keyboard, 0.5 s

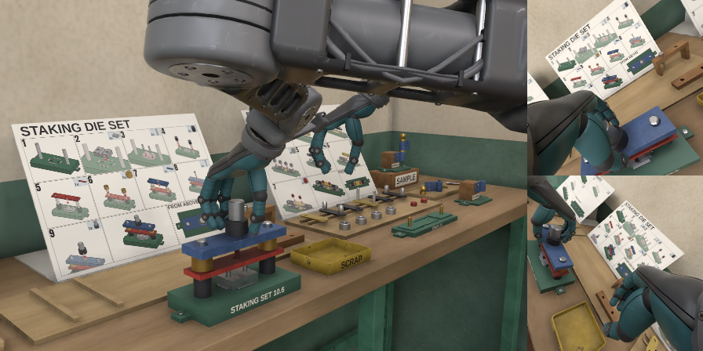R 139 170 1001, 1 100 0, -97 1 25, 28, tips 15 25 124, 21 68 125, 4 68 126, -12 69 122. L -38 230 821, 0 100 -1, 76 0 -64, 45, tips 15 -17 124, 21 -77 125, 4 -77 125, -12 -77 122. Base. Camera 354, 0 18 98, 100 0 0

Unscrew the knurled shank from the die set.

L> a1 r1 e41 x1
